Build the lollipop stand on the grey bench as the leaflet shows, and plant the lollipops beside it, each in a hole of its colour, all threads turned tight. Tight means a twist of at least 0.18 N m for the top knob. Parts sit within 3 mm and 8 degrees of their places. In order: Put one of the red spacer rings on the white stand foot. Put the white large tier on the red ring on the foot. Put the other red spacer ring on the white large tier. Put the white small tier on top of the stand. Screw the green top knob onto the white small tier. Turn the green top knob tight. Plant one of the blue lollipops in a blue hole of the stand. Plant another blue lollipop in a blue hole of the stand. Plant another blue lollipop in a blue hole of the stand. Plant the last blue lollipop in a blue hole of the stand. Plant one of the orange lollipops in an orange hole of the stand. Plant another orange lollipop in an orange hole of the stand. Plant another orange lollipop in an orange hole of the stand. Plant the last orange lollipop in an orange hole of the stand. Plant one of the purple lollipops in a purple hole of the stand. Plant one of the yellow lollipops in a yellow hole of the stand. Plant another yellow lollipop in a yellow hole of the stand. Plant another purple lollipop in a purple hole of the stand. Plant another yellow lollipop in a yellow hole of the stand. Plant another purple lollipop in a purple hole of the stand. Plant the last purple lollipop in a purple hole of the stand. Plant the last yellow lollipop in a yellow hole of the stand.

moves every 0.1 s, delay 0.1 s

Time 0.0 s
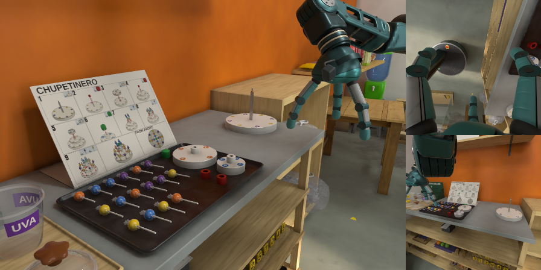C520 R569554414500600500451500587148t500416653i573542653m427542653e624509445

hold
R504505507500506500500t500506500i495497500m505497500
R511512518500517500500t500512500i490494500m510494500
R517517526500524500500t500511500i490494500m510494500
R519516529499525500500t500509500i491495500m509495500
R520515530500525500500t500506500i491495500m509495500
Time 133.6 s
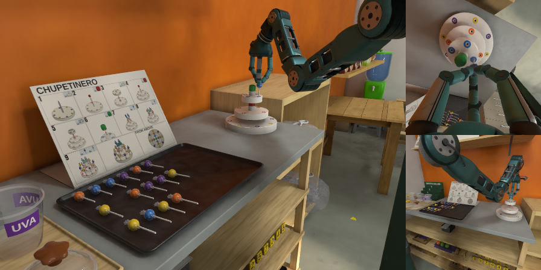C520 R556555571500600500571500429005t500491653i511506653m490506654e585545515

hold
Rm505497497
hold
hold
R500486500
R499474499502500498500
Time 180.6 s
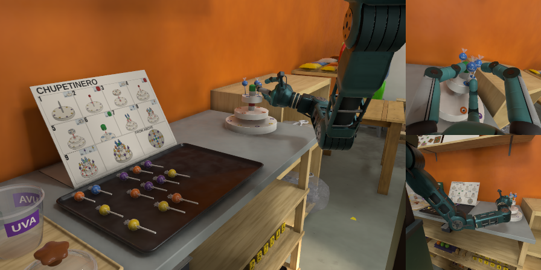C520 R561562566449488585582522553034t500474653i522513652m478513652e592576459

R507489505475474505500
R506487502471478502500
R505486500469482498500
R503487498467486495500
R502488499465492494500
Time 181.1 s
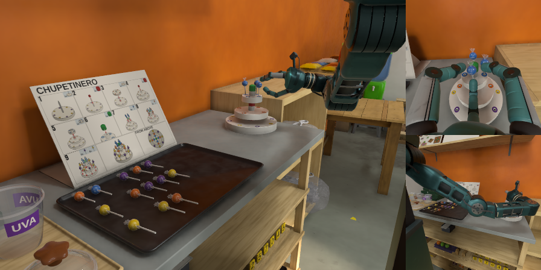C520 R563557567419521554555557561035t500474653i522513652m478513652e603553481

R500489501465499492500
R495490503466505491500
R490489506468513491500
R485489508471520491500
R480489508475525491500
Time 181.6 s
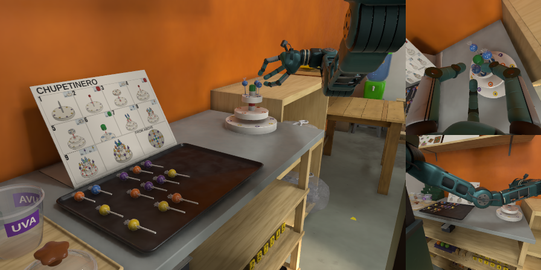C520 R561552568428560535567573513035t500474653i522513652m478513652e602544488

R478490508478527490500
R481494509480528488500
R487498509480526485500
R494501507479524483500
R501502504478523481500
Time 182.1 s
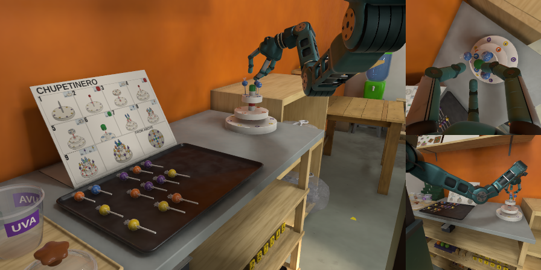C520 R553550573458585533573553457035t500474653i522513652m478513652e588544489

R505502499477521480500
R507503495478518482500
R506508494483514486500
R504511496489509490500
R502510498495504495500
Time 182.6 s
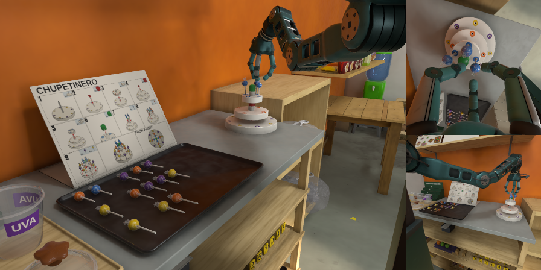C520 R556554571497600502559504420035t500474653i522513652m478513652e576525496

R501506499t500505500i496498500m504498500
hold
Rt500505500i496498500
R500500500t500505500i496498500m504498500
Rt500505500i496498500m504498500
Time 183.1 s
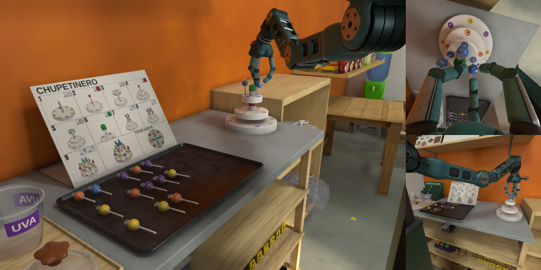C520 R557556571500600500558500418025t500480653i519511652m481511652e575524496

Rt500505500i496498500
Rt500505500i496498500m504498500
Rt500505500i496498500m504498500
Rt500505500i496498500m504498500
Rt500505500i496498500m504498500
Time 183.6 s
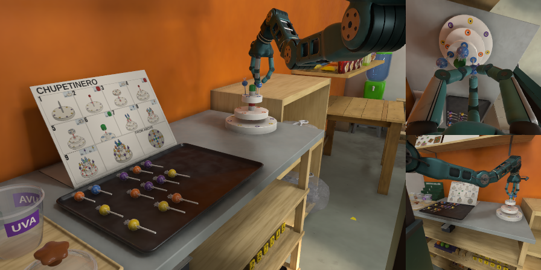C520 R557556571500600500558500419012t500488653i513508652m487508652e575524496

Rt500505500i496498500m504498500
Rt500501500i496498500m502499500
Ri498499500m500500499
Rt500504498i496498497m505497497
hold
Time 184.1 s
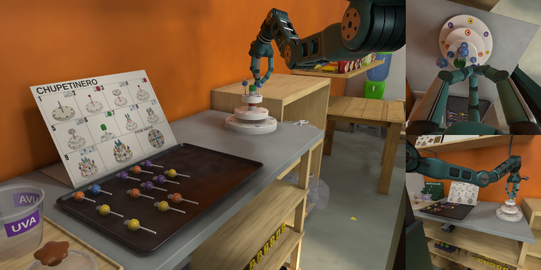C520 R557556571500600500558500419006t500491653i510506653m488507653e575524496

hold
R500487500i496498498
R497475499499499499500
R483472495498492497500
R469478490497486494500
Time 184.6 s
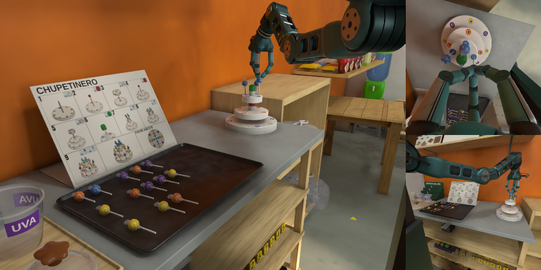C520 R556549571501600499559499420005t500492653i510506652m489507652e574520497

R468488492499486495500
R477499497501489498500
R490505500502494500500
R498504500
R501503500
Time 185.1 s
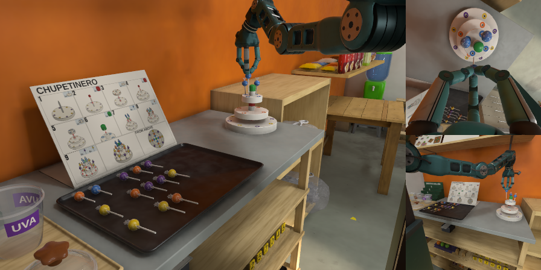C520 R544546568506600500574495432005t500492653i510506652m489507652e567513497

hold
R500501500
hold
hold
hold
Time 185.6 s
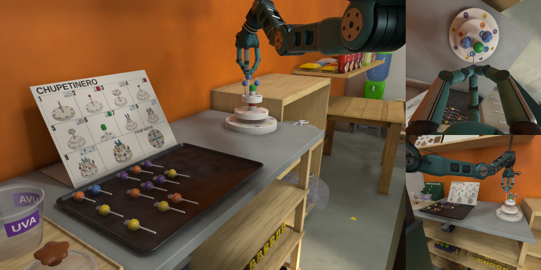C520 R544547568506600500573495432005t500492653i510506652m489507652e567514497

R500501500
R499503501
R499504502
R499504503
R499505502
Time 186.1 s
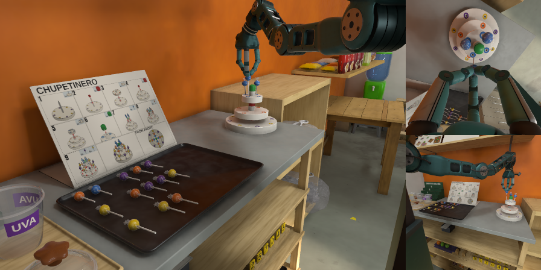C520 R544548569506600500573495432005t500492653i510506652m489507652e567514497

R499505502
R499505501
R500505501
R500506500
R500506500
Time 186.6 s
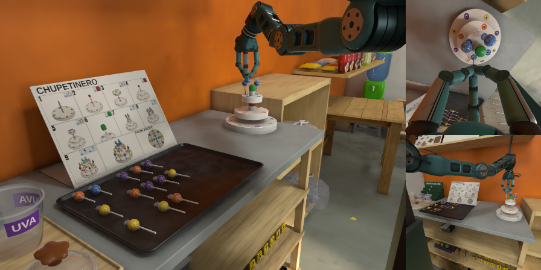C520 R544551570506600500573495432005t500492653i510506652m489507652e567514497

R500505500
R500505500
R500505500
R500506500
R500505500
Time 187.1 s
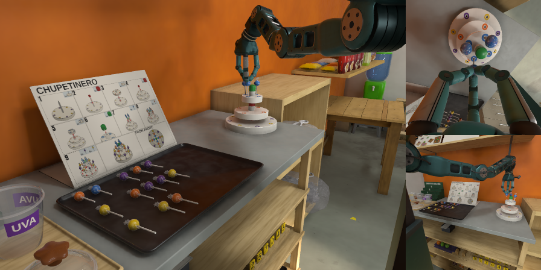C520 R544554570506600500573496432005t500492653i510506652m489507653e567516497

R500503500
hold
R500500499
hold
Ri496499499
